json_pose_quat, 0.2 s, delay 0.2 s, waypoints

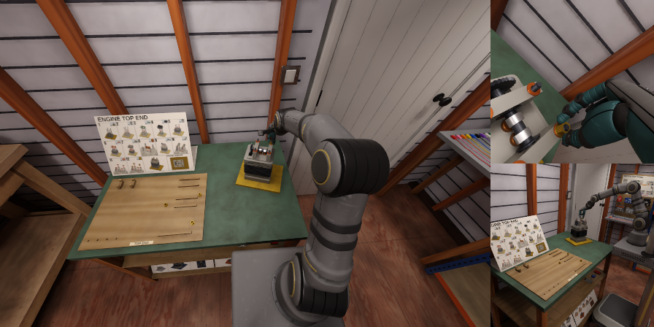R 581 4 227, -1 0 -100, 100 -3 -1, 0, tips 3 32 105, 22 46 105, 6 38 59. Base. Camera 17 154 746, 65 -4 -76, -6 -100 0
{"arm": {"position": [0.581, 0.004, 0.227], "rotation": [0.003, -0.718, -0.696, 0.003], "gripper": 0.000, "thumb": [0.003, 0.032, 0.105], "index": [0.022, 0.046, 0.105], "middle": [0.006, 0.038, 0.059]}, "base": [0.000, 0.000, 0.000]}

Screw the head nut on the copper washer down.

{"arm": {"position": [0.582, 0.004, 0.228], "thumb": [0.014, 0.039, 0.103], "index": [0.018, 0.040, 0.103], "middle": [0.006, 0.038, 0.058]}}
